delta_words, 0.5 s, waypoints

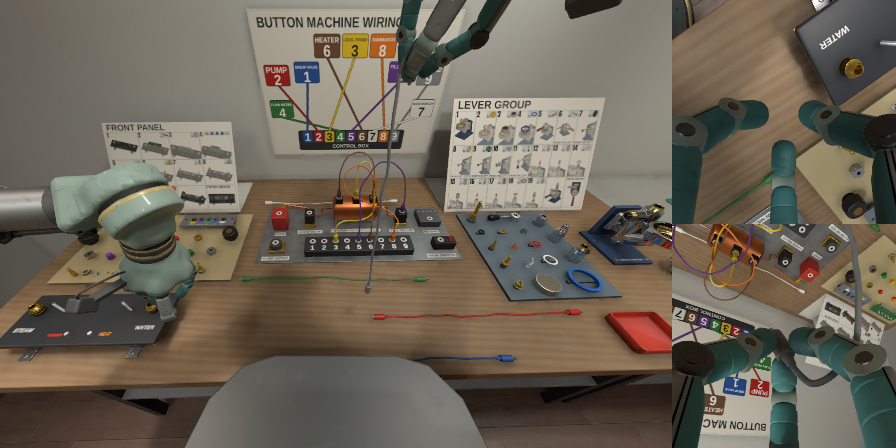R 91 46 324, -28 86 43, -96 -23 -15, 11, tips 0 -14 147, 11 6 148, -11 6 147. L -306 398 225, -29 96 0, -96 -29 0, 25, tips 0 20 147, 17 -10 147, -18 -10 147. Base. Head 0 42. Camera 547, 0 68 74, 100 0 0

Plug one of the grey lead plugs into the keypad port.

R right 0 close 10t500502499i497499497m503498498 L close 1t500500500i500500500m500500500 B500500500
